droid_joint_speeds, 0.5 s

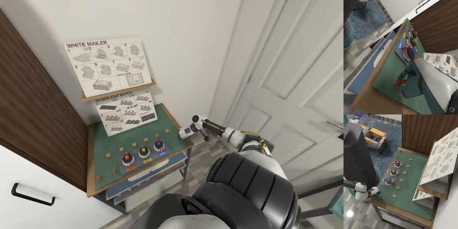R joints -10 57 85 99 -55 -99, 374 -465 47, 34 -7 -94, 33 94 5, 0, tips 15 37 124, 16 58 125, 7 44 69, -10 40 61, -21 40 55. Torso joints 443. Base. Head -43 42. Camera 52 -63 753, 54 -50 -67, -68 -73 0

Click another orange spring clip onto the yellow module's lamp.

[0.26, -0.32, 0.42, -0.63, -0.26, 0.62, 1.00, 0.000, 0.000, 0.000, 0.000, 0.000, 0.000, 0.000, 0.000, -0.007, 0.000, 0.001, -0.006, -0.001, 0.001, -0.007, 0.000, 0.000, 0.000, 0.000, 0.00, 0.00]
